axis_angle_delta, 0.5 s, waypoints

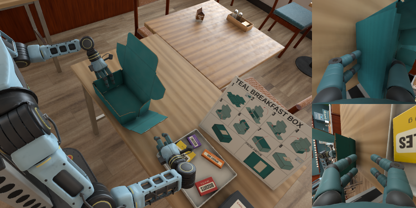R 474 -323 67, 26 82 -51, 1 -53 -85, 29, tips 19 -23 131, 19 23 131, -19 23 131, -19 -23 131. L 467 113 31, 10 -61 -79, 1 -79 61, 24, tips 18 27 131, 19 -14 131, -19 -16 130, -19 29 131. Base. Camera 123 -582 899, 44 41 -80, 78 -61 11

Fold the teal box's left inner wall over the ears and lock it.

right position: 0.0 0.0 0.0; rotation: -0.74 -0.19 0.65 0.2; gripper: 2.9; thumb: -0.1 -0.1 0.0; index: 0.0 -0.1 0.0; middle: 0.0 -0.1 0.0; ring: 0.0 0.0 0.0
left position: -0.2 -0.2 0.3; rotation: 1.00 0.04 0.00 9.9; gripper: 0.6; thumb: 0.0 -0.3 -0.1; index: 0.0 0.5 -0.2; middle: 0.0 0.4 -0.1; ring: 0.0 -0.4 -0.1
base: 0.0 0.0 0.0
